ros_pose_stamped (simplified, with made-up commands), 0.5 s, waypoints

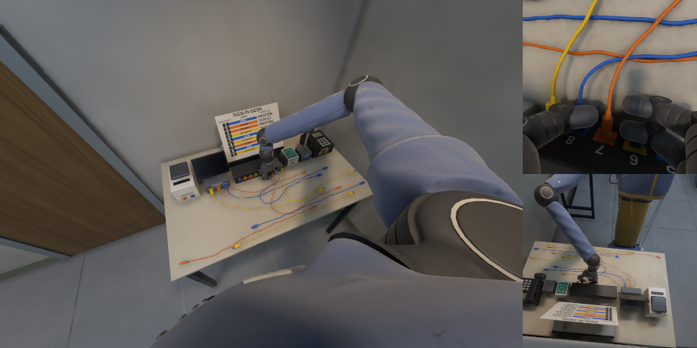R 747 -371 25, 12 -24 -96, -5 97 -25, 24, tips 0 -24 158, 15 22 160, -15 22 160. Base. Camera 127 -36 937, 56 -23 -79, -38 -92 0
pose: {position: {x: 0.7475, y: -0.3709, z: 0.0251}, orientation: {x: -0.033, y: 0.990, z: -0.125, w: 0.058}}
gripper: {position: 0.0236}
thumb: {thumb_x: 0.0000, thumb_y: -0.0241, thumb_z: 0.1584}
index: {index_x: 0.0152, index_y: 0.0221, index_z: 0.1598}
middle: {middle_x: -0.0152, middle_y: 0.0220, middle_z: 0.1598}
base: {forward: 0.0000, left: 0.0000, turn_left: 0.000}

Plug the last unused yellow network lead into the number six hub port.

pose: {position: {x: 0.7138, y: -0.3666, z: 0.0788}, orientation: {x: -0.035, y: 0.990, z: -0.125, w: 0.058}}
gripper: {position: 0.0226}
thumb: {thumb_x: 0.0000, thumb_y: -0.0232, thumb_z: 0.1583}
index: {index_x: 0.0152, index_y: 0.0223, index_z: 0.1600}
middle: {middle_x: -0.0152, middle_y: 0.0221, middle_z: 0.1599}
